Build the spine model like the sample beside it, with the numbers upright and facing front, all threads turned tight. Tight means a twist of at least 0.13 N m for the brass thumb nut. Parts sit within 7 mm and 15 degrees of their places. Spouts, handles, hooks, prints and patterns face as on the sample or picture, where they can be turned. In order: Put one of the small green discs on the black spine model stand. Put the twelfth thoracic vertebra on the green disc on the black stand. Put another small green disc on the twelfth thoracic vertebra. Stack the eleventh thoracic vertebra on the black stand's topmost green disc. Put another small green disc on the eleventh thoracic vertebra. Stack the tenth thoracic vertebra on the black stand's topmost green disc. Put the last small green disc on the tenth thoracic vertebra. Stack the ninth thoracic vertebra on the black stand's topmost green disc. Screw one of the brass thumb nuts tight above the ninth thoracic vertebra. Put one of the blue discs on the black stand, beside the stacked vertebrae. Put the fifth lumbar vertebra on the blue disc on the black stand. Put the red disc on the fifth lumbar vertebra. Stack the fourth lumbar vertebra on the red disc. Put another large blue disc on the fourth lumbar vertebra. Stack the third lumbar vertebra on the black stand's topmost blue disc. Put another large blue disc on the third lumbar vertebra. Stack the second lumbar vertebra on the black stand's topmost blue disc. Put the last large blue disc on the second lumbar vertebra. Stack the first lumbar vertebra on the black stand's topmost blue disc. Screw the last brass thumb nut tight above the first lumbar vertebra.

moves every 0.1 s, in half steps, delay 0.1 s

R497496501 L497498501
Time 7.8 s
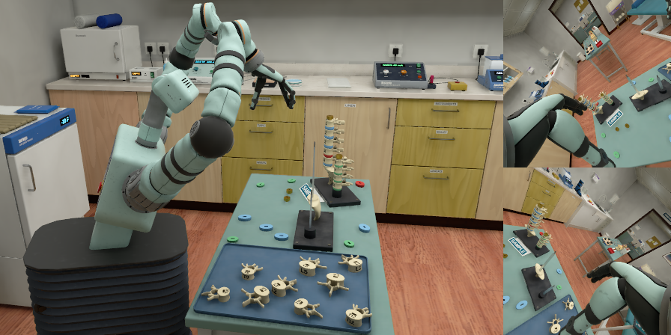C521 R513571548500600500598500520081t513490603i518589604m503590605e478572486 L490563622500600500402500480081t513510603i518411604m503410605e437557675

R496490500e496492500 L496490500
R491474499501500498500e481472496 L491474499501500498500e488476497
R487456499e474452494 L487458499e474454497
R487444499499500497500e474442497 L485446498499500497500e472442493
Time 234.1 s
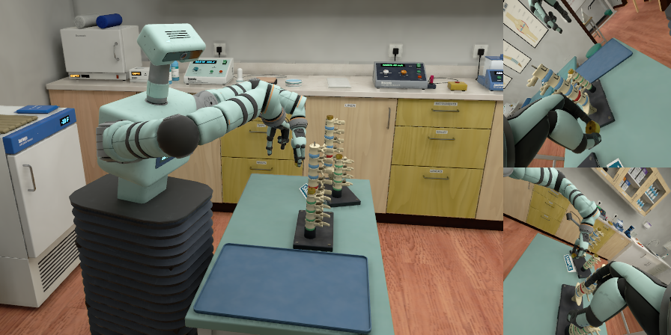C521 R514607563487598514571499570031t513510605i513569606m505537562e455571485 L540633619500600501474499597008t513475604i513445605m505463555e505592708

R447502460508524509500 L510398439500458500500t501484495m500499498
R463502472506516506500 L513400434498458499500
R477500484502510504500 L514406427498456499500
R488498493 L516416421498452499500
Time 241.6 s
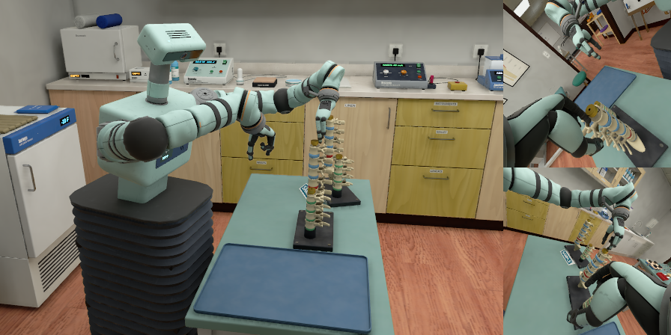C521 R505608557485597520580500560031t513510605i513569606m505537562e444570479 L553608593500600500526500597018t512483604i512440605m505463561e529596671

L491496488
L491496488i501497500
L488496489
L488496489
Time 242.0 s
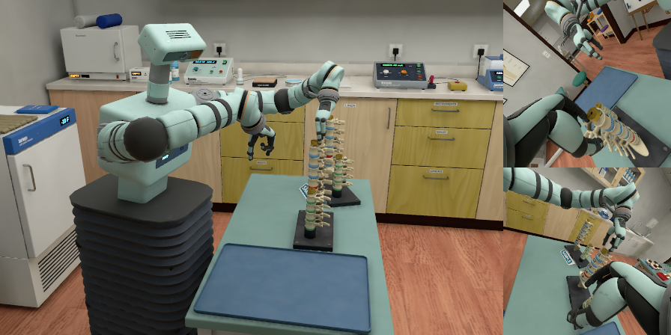C521 R505608556485597520580500560031t513510605i513569606m505537562e444570479 L552608590500600500525500597020t512483604i511436605m505463561e529596669

L487496490i502501501
L487496495i502502501
L487496495i502503500
L488498497i501504500
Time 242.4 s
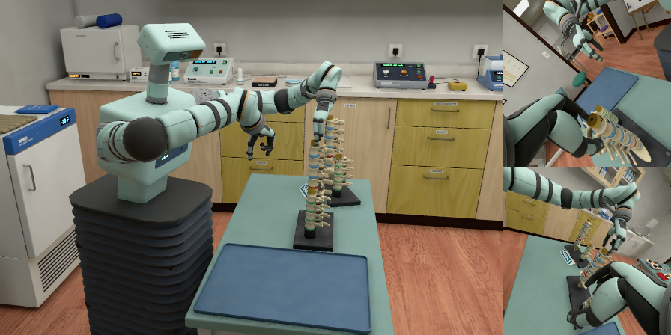C521 R505608556485597520580500560031t513510605i513569606m505537562e444570479 L550608589500600500526500597021t512483604i513436606m505463561e530596669

R497498501 L487498499i501505499
L486496501
L485496505i500505499
L489496507
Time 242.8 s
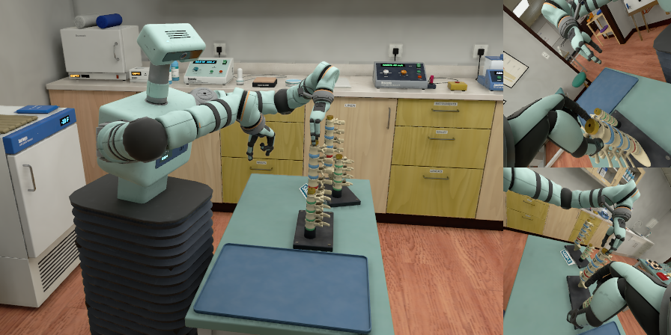C521 R505608556485597520580500560031t513510605i513569606m505537562e444570479 L548608588500600500526500597020t512483604i514438605m505463561e529596670

L489498507
L490498510
L493496512i500504499
L493498512
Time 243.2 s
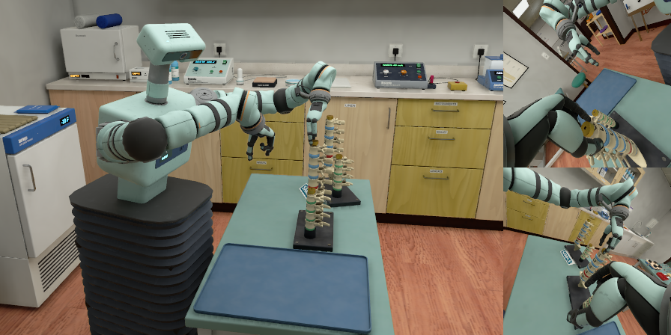C521 R505608556485597520580500560031t513510605i513569606m505537562e444570479 L546608590500600500526500597019t512483604i513438605m505463561e529596672

L495498513i500505499
L499496513i500504500
L502496513i500504500
L503496511
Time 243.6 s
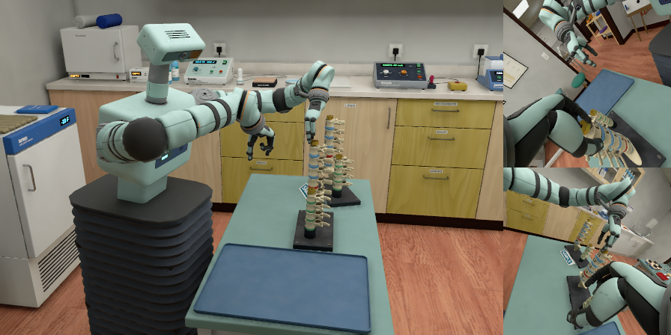C521 R505608556485597520580500560031t513510605i513569606m505537562e444570479 L545608593500600500526500597018t512483604i513441605m505463561e528596674

L505498512
L506498510i499501500
L508498507
L509498505i499499500
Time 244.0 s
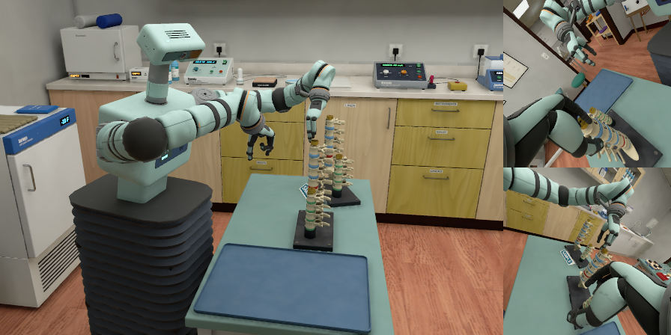C521 R505608556485597520580500560031t513510605i513569606m505537562e444570479 L547608595500600500526500597017t512483604i513443605m505463561e528596675

L510498503i499498500
L511498502i499497500
L510498499i499495500
L509498496
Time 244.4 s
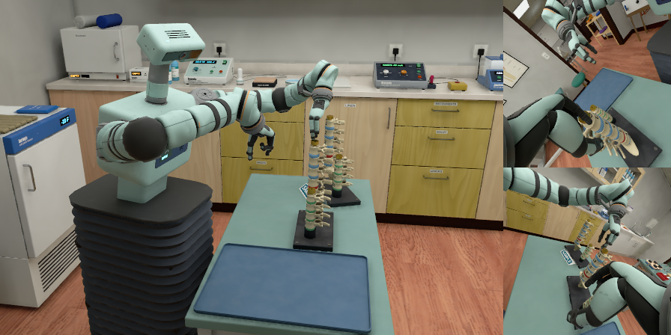C521 R505608557485597520580500560031t513510605i513569606m505537562e444570479 L549608596500600500526500597016t512483604i513444605m505463561e528596675

L508498493i499493501
L507498492i499492501
L506498490i498491501
L503498488i498490501
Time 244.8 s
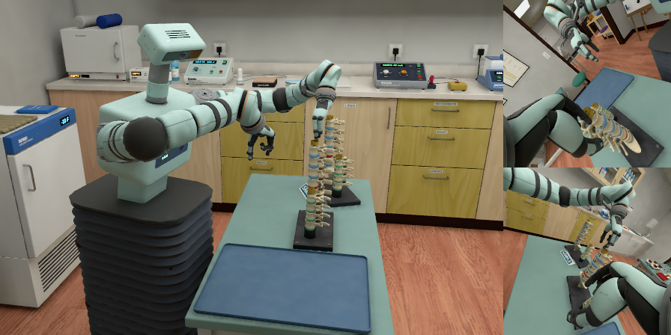C521 R505608557485597520580500560031t513510605i513569606m505537562e444570479 L552608595500600499526501597016t512483604i513444604m505463561e528596673

L502498485i498489501
L500498484
L496498484i499489501
L490498485i500490501
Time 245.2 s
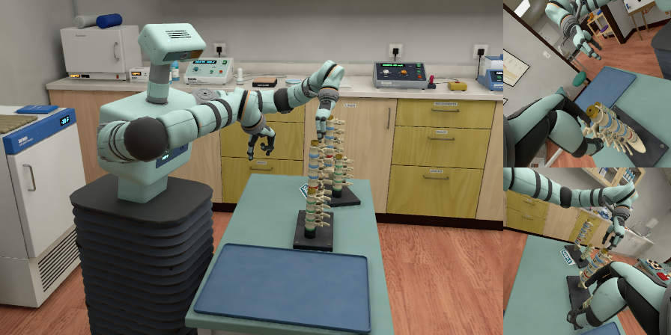C521 R506608556485597520580500560031t513510605i513569606m505537562e444570479 L553608592500600500526500597020t512483604i512437605m505463561e529596671

L489498487i501494501
L490496490i501498501
L491496492i501502500
L491498492i501504500
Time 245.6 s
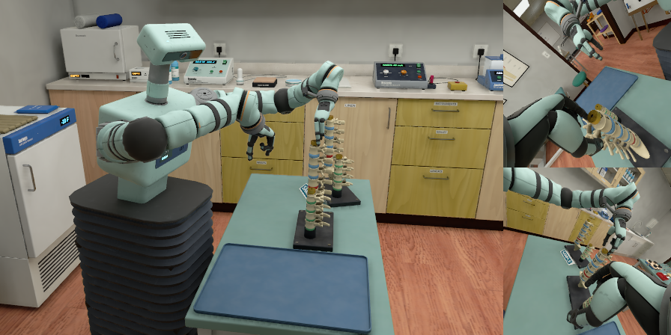C521 R505608556485597520580500560031t513510605i513569606m505537562e444570479 L551608590500600500526500597023t512483604i512432606m505463561e529596669

L490498494i501506499
L487496495i501506499
L486496496i500506499
L486496501i500505499
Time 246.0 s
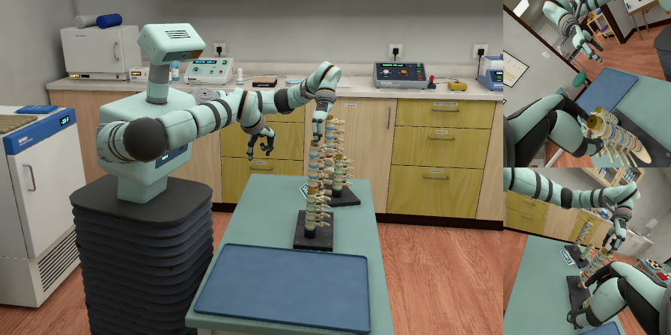C521 R505608556485597520580500560031t513510605i513569606m505537562e444570479 L549608588500600500526500597020t512483604i512437605m505463561e530596669

L486496504i500505500
L485496505i501505500
L487496506i501505500
L489498507i501506499
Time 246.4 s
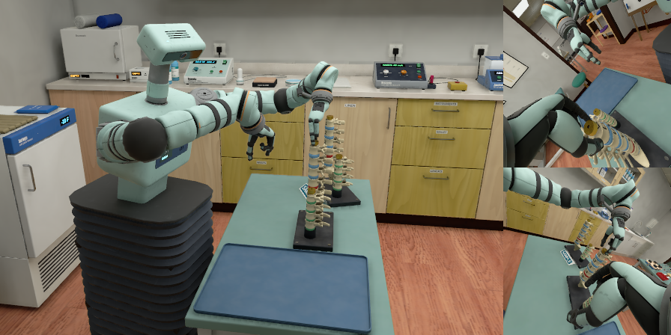C521 R505608556485597520580500560031t513510605i513569606m505537562e444570479 L547608589500600500526500597020t512483604i513438606m505463561e529596670

L491498511
L493498512
L495498513i501505499
L497496512
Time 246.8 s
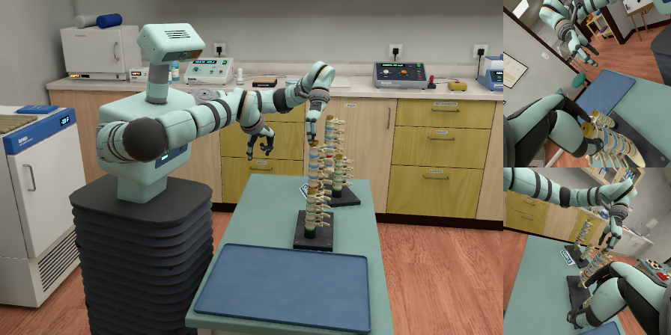C521 R505608556485597520580500560031t513510605i513569606m505537562e444570479 L545608591500600500526500597019t512483604i513439605m505463561e528596673

L499496513
L502498513
L503498511
L503498511i499501500
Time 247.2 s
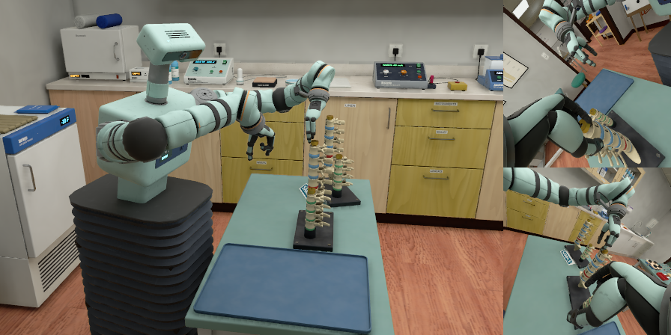C521 R505608556485597520580500560031t513510605i513569606m505537562e444570479 L546608593500600500526500597017t512483604i514442605m505463561e528596675

L506498510
L508496507i499500500
L509496505i499499500
L510498503i499498500
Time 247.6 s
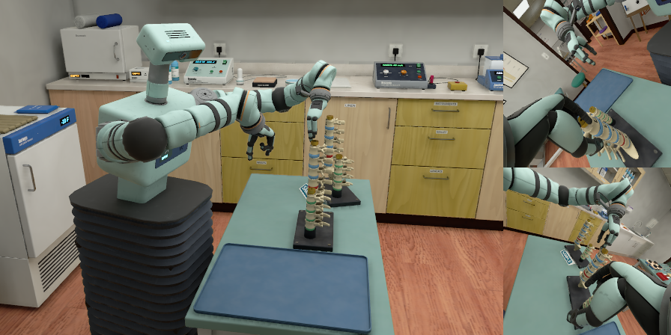C521 R505608556485597520580500560031t513510605i513569606m505537562e444570479 L547608595500600500526500597017t512483604i514443605m505463561e528596675

L511498502i498497501
L509498501i498496501
L508498498i498495501
L508498493i499494501
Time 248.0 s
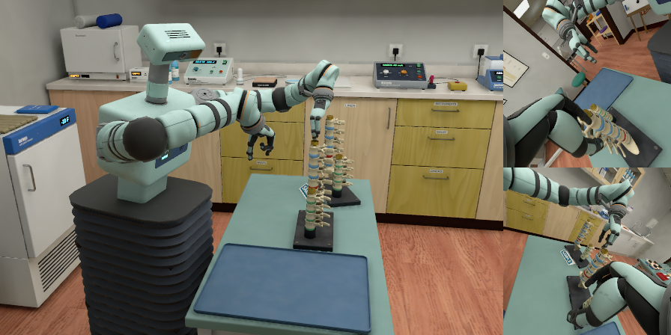C521 R505608557485597520580500560031t513510605i513569606m505537562e444570479 L550608596500600500526500597017t512483604i513443605m505463561e528596675

L508498491
L504498489i499493500
L503498488i499492500
L502498485
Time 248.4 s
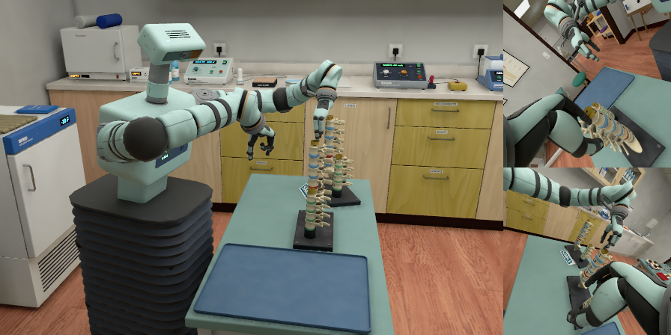C521 R505608557485597520580500560031t513510605i513569606m505537562e444570479 L552608594500600499526501597016t512483604i513444604m505463561e529596672

L500498484i499489501
L496500484i499489501
L493498484i500488501
L488498484i500486502
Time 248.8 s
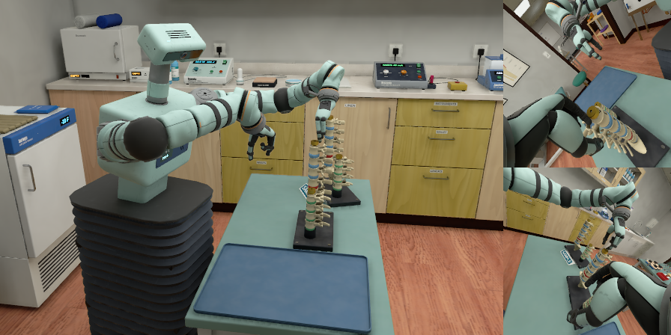C521 R506608557485597520580500560031t513510605i513569606m505537562e444570479 L553608592500600499526500597016t512483604i513445604m505463561e529596670

L495496497i500485502
L496498500i500483502
L493498496i500485501
hold
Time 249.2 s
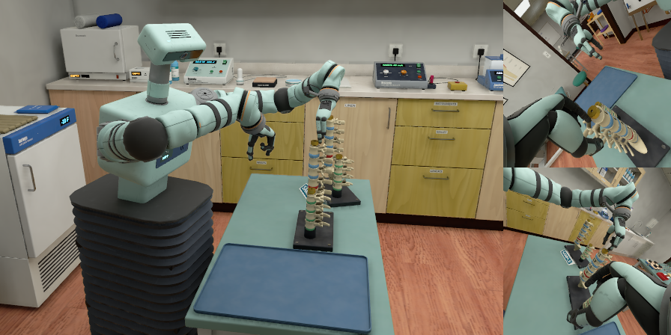C521 R505608556485597520580500560031t513510605i513569606m505537562e444570478 L553607592500600500525500597019t512483604i513438606m505463561e529595671

hold
Li500490500
Li500491500
L494500494i500492500
L498500496503500499500
L502496497i500492500
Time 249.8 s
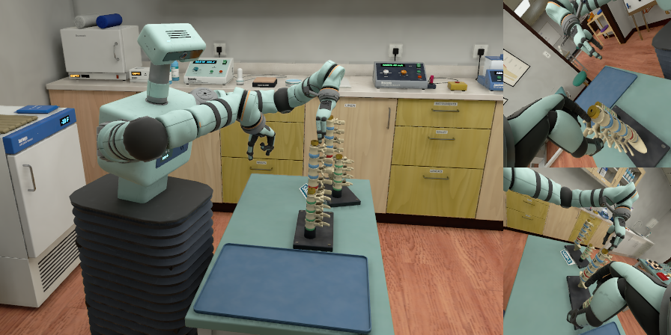C521 R505608557485597520580500560031t513510605i513569606m505537562e444570479 L553608592500600500525500597020t512483604i513437606m505463561e529595670

L505486496i500494500
L502476497500476500500i500502500
L493472496500436500500i500507500m500500501
L487478495501412498500i500508500
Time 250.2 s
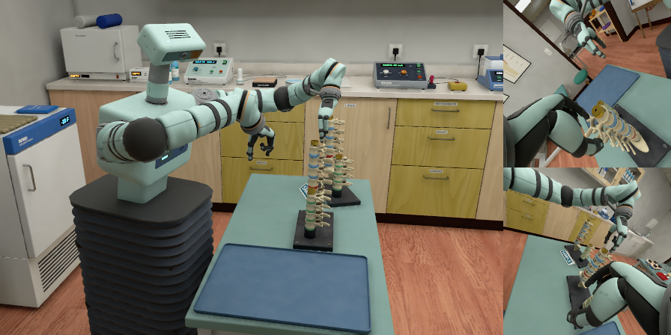C521 R505608556485597520580500560031t513510605i513569606m505537562e444570479 L555605591500600501511499599023t512483604i513432606m505463561e528592673

L483488493501408498500
L484496491498406499500m500500501
L487498490498406499500e498464496
L487498490498406499500
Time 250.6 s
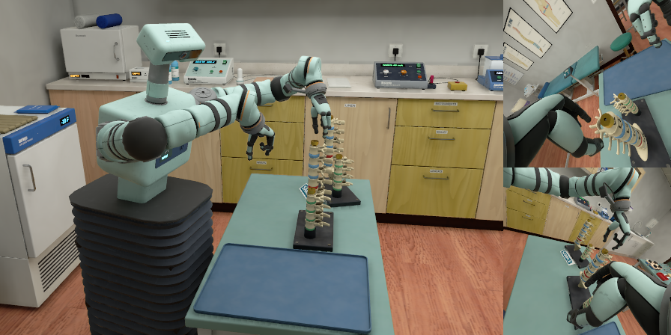C521 R505608556485597520580500560031t513510605i513569606m505537562e444570479 L552603590500600501443499582019t512483604i513438606m505464562e526583676

L487498490498406499500
L486496492498406499500
L484496491500406500500
L484496491500404500500
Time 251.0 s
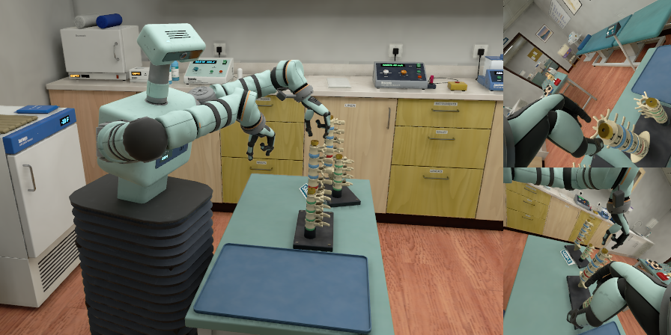C521 R505608556485597520580500560031t513510605i513569606m505537562e444570479 L549603588500600501403500524019t512483604i513438606m505464562e526569665

L486496492498404499500
L490494494498430499500
L494494499500470500500
L496498502500494500500
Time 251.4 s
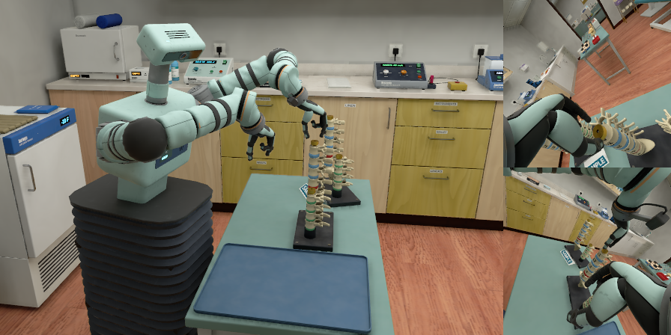C521 R505608556485597520580500560031t513510605i513569606m505537562e444570479 L547603586500600501406500467019t512483604i513438606m505464562e523556653

hold
hold
hold
hold
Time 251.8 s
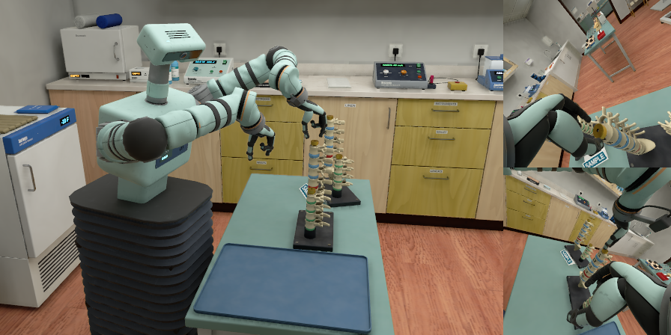C521 R505608556485597520580500560031t513510605i513569606m505537562e444570479 L547603586500600501406500466019t512483604i513438606m505464562e523556653

Lt500503501i500496501m500500505
Lt500512502i501486501m499496520
Lt500521501i503480500m498476537
Lt501524498i506478498m499452537
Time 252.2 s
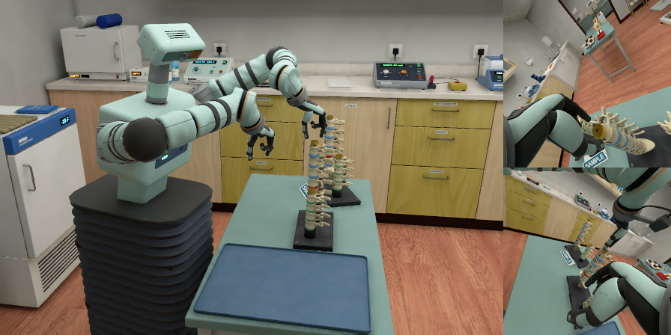C521 R505608556485597520580500560031t513510605i513569606m505537562e444570479 L547603586500600501406500466030t512489606i513430607m505463574e523556653

Li505484497m500450524
Li505491498m502468507
Lm502485500
hold
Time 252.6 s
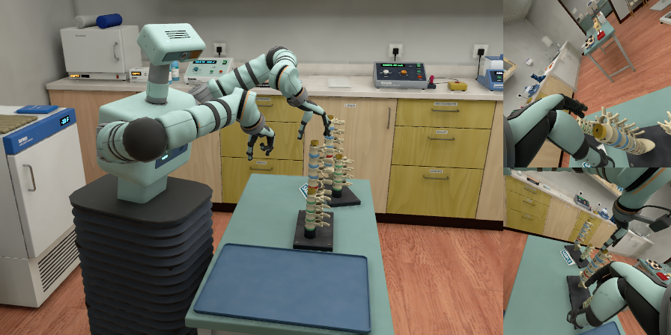C521 R505608556485597520580500560031t513510605i513569606m505537562e444570479 L547603586500600501406500466081t513509603i519412605m505414605e523556653

Lt500501500
L499498502t500491501i500504501m500505500
L501502503t500485501i500510501m500511500
L501506503t500484501i500512501m500512500
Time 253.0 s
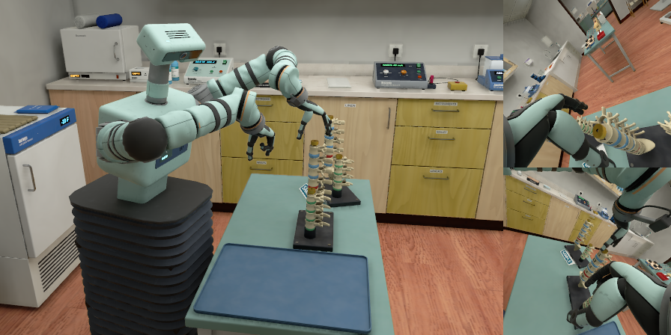C521 R505608556485597520580500560031t513510605i513569606m505537562e444570479 L547603586500600501406500466081t513506604i520413605m505413605e523557653

L499508502t500487500i500512500m500512500
L499508502t500487500i500511500m500512500
L499508502t500486500i500511500m500512500
L497508501t500486500i500511500m500512500
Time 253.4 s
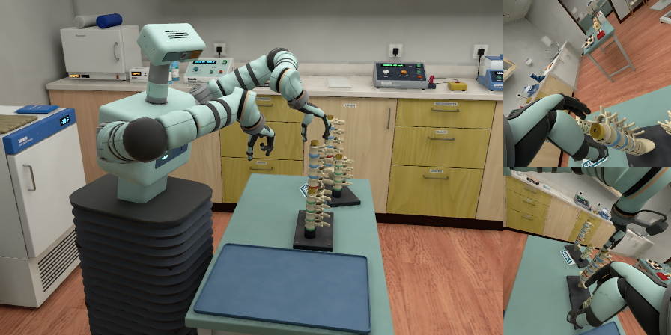C521 R505608556485597520580500560031t513510605i513569606m505537562e444570479 L548606587500600501406500466048t513489604i520428606m505428605e524558653

L496508502t500488500i500512500m500512500
L496506502t500490500i500512500m500512500
Lt500492500i500513500m500512500
L499498502t500501500i500502500m500500499
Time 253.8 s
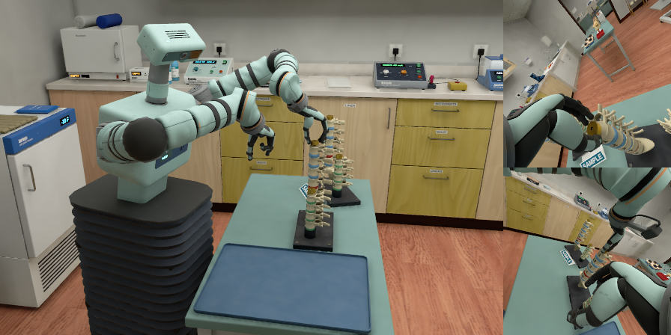C521 R505608556485597520580500560031t513510605i513569606m505537562e444570479 L547608587500600501406500466021t513476605i520442606m505443605e524559653

Lt501492497i499502498m500502498
Lt502480492i498507497m499506496
Lt503470486i498513495m499512494
Lt502475489i499511496m500510496
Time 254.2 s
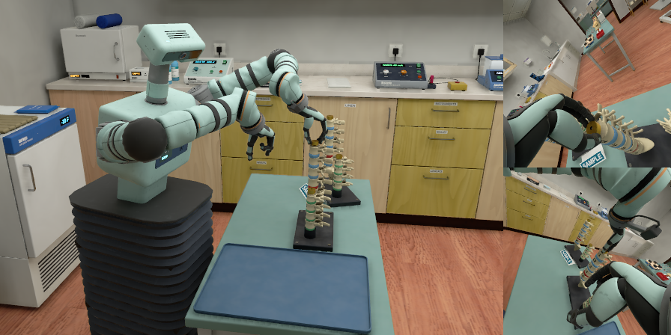C521 R505608556485597520580500560031t513510605i513569606m505537562e444570479 L547608587500600501406500466017t513474604i519444605m505445604e524559653

Lt503474488i499513495m500511495
L501496503i498512496
Li498512496
Lt502474488
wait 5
L501496503498508499500
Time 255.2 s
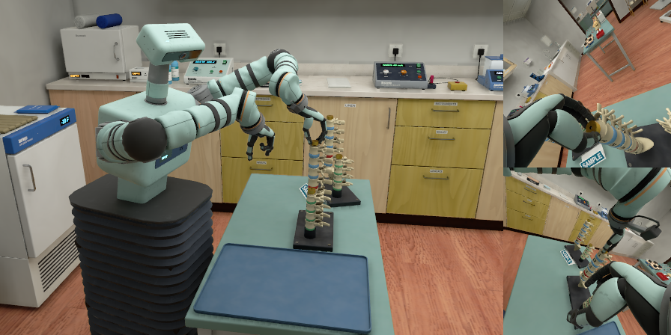C521 R505608556485597520580500560031t513510605i513569606m505537562e444570479 L547608587500600501406500466016t513474604i520445604m505445604e524559653

L501496503498540499500e516544532
L501496503500572500500
L502496501499584502500
L500496500500586500500t497475489m500510496
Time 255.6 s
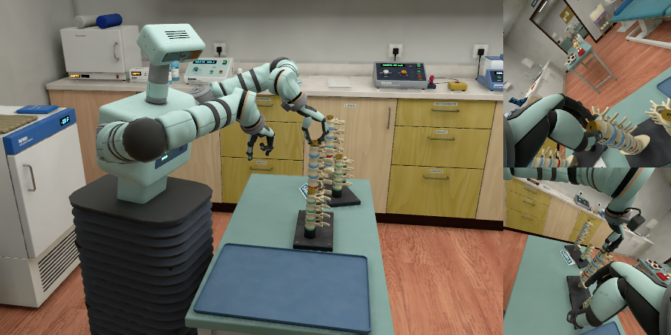C521 R505608556485597520580500560031t513510605i513569606m505537562e444570479 L547608587499600500401499510015t519473603i520445604m504446603e527570664

L500496500500584500500
L498496499498582499500t492475488
L497496498498580499500
L496496495500580500500t488476489i499513496m502507497
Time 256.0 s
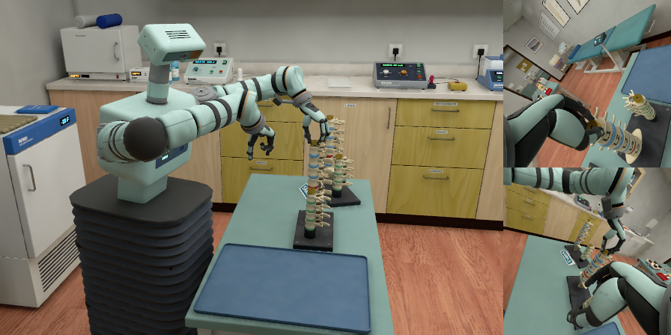C521 R505608557485597520580500560031t513510605i513569606m505537562e444570479 L548608588500600501425500566012t524471603i519444605m503449603e527582675

L496496495500578500500
L494494494499574502500t482479490i499515495
L491494492499572502500
L488494493499572502500t488479490i498516495m501505497e510538476
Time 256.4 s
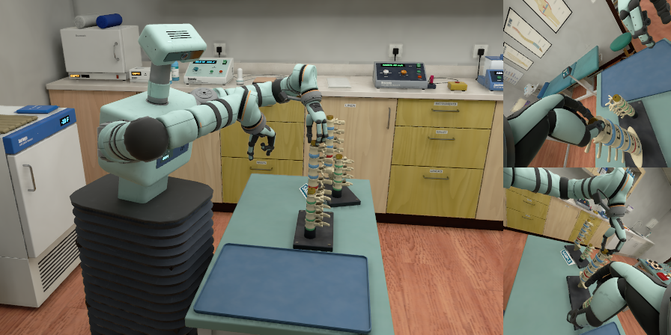C521 R506608557485597520580500560031t513510605i513569606m505537562e444570478 L549608588500600501470499595004t531466600i520443605m504454602e527589676

L487492495499570502500t487478490i498518494m501505497
L487492495499566502500
L491494499501474498500
Lt485482492i497520494m501503499
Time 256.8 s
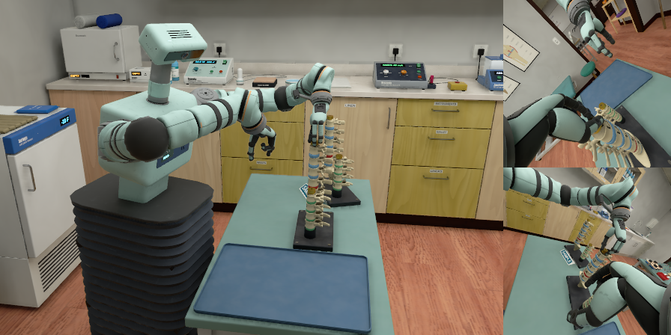C521 R506608556485597520580500560031t513510605i513569606m505537562e444570478 L549609587501600501492499600000t534462599i521444605m504457601e528592674

hold
hold
Lt485483492i497521493m500506497
hold
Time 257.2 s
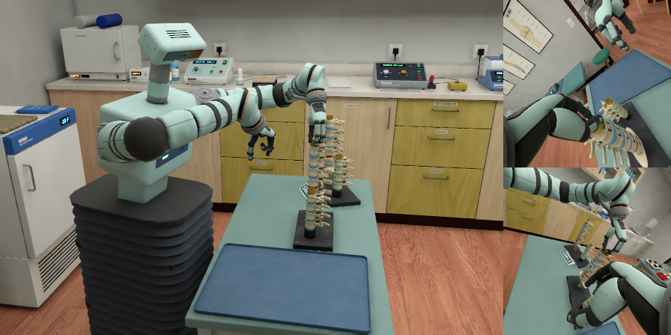C521 R506608556485597520580500560031t513510605i513569606m505537562e444570479 L549608587501600501484499599000t533459599i520444606m504457602e528591675

L496496500500500500500t484486494i498519494m500504498
hold
hold
Lt485485494i496519494m501505498
